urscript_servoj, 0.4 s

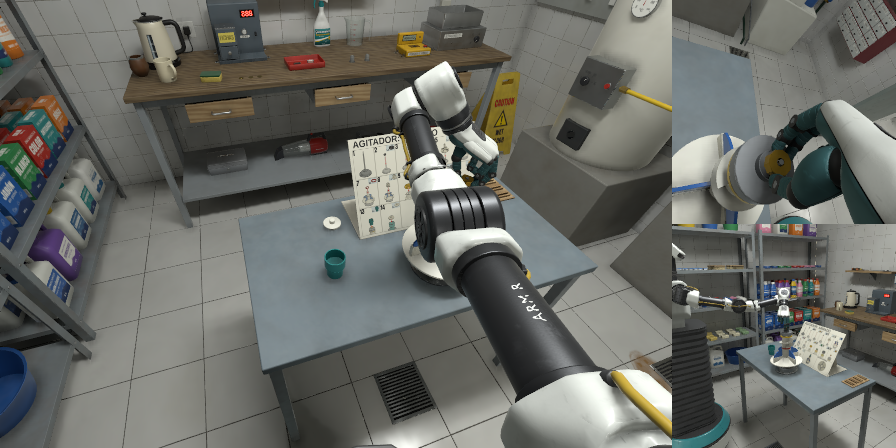R joints 72 16 29 -32 -110 99, 558 -495 305, 0 0 -100, -55 -84 0, 19, tips 12 29 124, 24 64 125, 6 63 125, -10 43 56, -22 42 51. Torso joints 348. Base. Head -18 42. Camera 87 -28 733, 68 -23 -70, -31 -95 1
servoj([1.2614, 0.2832, 0.5147, -0.5563, -1.9144, 1.7244])
rq_move(204)
set_thumb([0.012, 0.029, 0.124])
set_index([0.024, 0.064, 0.125])
set_middle([0.006, 0.063, 0.125])
set_ring([-0.010, 0.043, 0.056])
set_little([-0.022, 0.042, 0.051])
set_torso([0.348])
set_base([0.000, 0.000, 0.0000])
set_head([-0.3131, 0.7340])

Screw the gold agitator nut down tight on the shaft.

servoj([1.1100, 0.2982, 0.8226, -0.5318, -1.8968, 1.4288])
rq_move(187)
set_thumb([0.012, 0.025, 0.124])
set_index([0.024, 0.068, 0.126])
set_middle([0.006, 0.066, 0.126])
set_ring([-0.010, 0.044, 0.056])
set_base([0.000, 0.000, -0.0001])
